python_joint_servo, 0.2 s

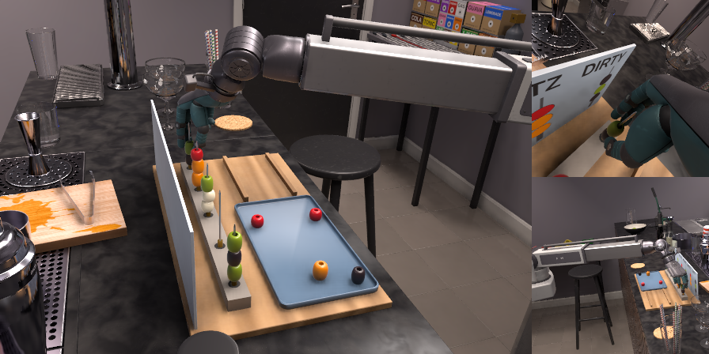R joints 36 94 301 -25 -66 57, 730 -567 84, 14 1 -99, 7 -100 0, 25, tips 15 27 122, 24 67 123, 6 67 123, -8 31 77, -18 32 68. Torso joints 699. Base. Camera 1088 220 471, -50 -73 -47, -84 55 4
arm.servo_j([0.628, 1.649, 0.301, -0.443, -1.149, 1.003])
arm.gripper.move(0.025)
arm.move_thumb(0.015, 0.027, 0.122)
arm.move_index(0.024, 0.067, 0.123)
arm.move_middle(0.006, 0.067, 0.123)
arm.move_ring(-0.008, 0.031, 0.077)
arm.move_little(-0.018, 0.032, 0.068)
torso.move(0.699)
base.move(0.000, 0.000, 0.000)

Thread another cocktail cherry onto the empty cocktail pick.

arm.servo_j([0.629, 1.650, 0.300, -0.443, -1.150, 1.002])
arm.move_index(0.024, 0.068, 0.123)
arm.move_ring(-0.009, 0.031, 0.078)
arm.move_little(-0.018, 0.032, 0.071)
